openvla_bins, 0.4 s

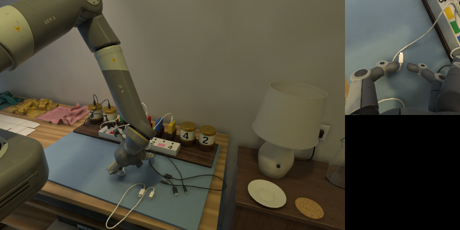R -200 208 875, -35 55 76, 72 -36 60, 19, tips 0 -22 158, 30 125 157, 0 20 160, -30 125 157. Base. Camera 627, 4 -89 -45

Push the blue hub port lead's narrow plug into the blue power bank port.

126 140 138 130 128 127 32 128 128 128 128 128 128 128 128 128 128 128 128 128 128 128
